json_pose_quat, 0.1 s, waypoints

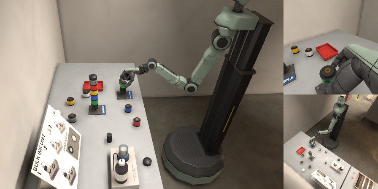R 687 -116 107, 48 41 -77, 65 -76 0, 28, tips 19 24 148, 19 86 150, 8 54 76, -13 51 68. Base. Camera 833 1276 1106, -16 -77 -61, -99 14 8
{"arm": {"position": [0.687, -0.116, 0.107], "rotation": [0.117, -0.883, -0.326, -0.317], "gripper": 0.028, "thumb": [0.019, 0.024, 0.148], "index": [0.019, 0.086, 0.150], "middle": [0.008, 0.054, 0.076], "ring": [-0.013, 0.051, 0.068]}, "base": [0.000, 0.000, 0.000]}

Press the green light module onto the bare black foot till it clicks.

{"arm": {"position": [0.689, -0.115, 0.094], "rotation": [0.117, -0.881, -0.326, -0.322], "gripper": 0.012, "thumb": [0.022, 0.048, 0.143], "index": [0.023, 0.062, 0.144], "middle": [0.008, 0.055, 0.076]}}
